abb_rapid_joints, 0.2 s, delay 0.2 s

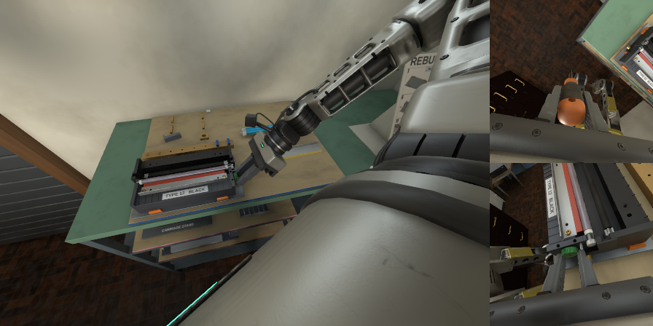R joints -34 120 -7 135 1 12 77, 303 -187 53, 19 69 -70, 89 -42 -18, 21. L joints 121 61 -87 116 -62 110 -120, 336 249 288, 0 0 -100, 1 -100 0, 33. Torso joints 392. Base. Head -38 51. Camera 100 -46 419, 50 -38 -78, -61 -79 0
T_ROB_R: MoveAbsJ [-33.8,120.3,-7.0,134.7,1.4,12.1,77.5], vmax, fine, tool0;
T_ROB_R: g_MoveTo 21.0;
T_ROB_L: MoveAbsJ [121.4,60.9,-87.2,115.7,-61.8,109.9,-119.5], vmax, fine, tool0;
T_ROB_L: g_MoveTo 32.9;
Set_torso [391.7];
Set_base [0.0,0.0,0.0];
Set_head [-37.6,51.2];

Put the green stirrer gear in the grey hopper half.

T_ROB_R: MoveAbsJ [-35.1,120.5,-5.5,134.6,1.7,11.6,77.8], vmax, fine, tool0;
T_ROB_R: g_MoveTo 0.5;
T_ROB_L: MoveAbsJ [121.3,60.9,-87.2,115.6,-61.8,110.0,-119.6], vmax, fine, tool0;
T_ROB_L: g_MoveTo 0.3;
Set_base [0.0,-0.1,0.0];
